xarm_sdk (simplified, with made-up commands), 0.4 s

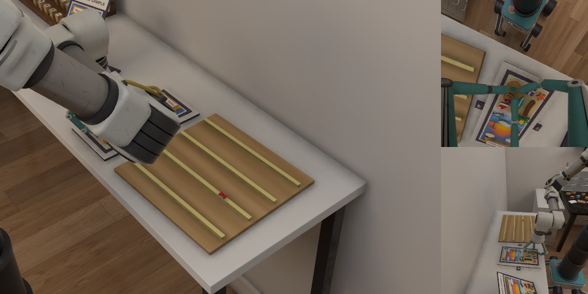R 371 130 10, 7 1 -100, 2 100 1, 20, tips 0 -17 168, 14 8 168, -14 8 168. Base. Camera -70 -912 925, 45 62 -65, 81 -59 0
arm.set_servo_cartesian([370.9, 129.7, 10.3, 179.4, 3.7, 178.6])
arm.set_gripper_position(98)
arm.move_thumb(0.0, -16.8, 167.6)
arm.move_index(14.2, 8.1, 167.8)
arm.move_middle(-14.0, 8.2, 168.0)
base.move(0.0, 0.0, 0.0)

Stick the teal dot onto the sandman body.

arm.set_servo_cartesian([365.0, 144.7, 4.5, 176.0, -2.3, 178.6])
arm.set_gripper_position(125)
arm.move_thumb(0.0, -18.7, 167.5)
arm.move_index(16.2, 9.1, 167.7)
arm.move_middle(-17.0, 9.3, 168.0)
base.move(0.0, -0.1, 0.0)
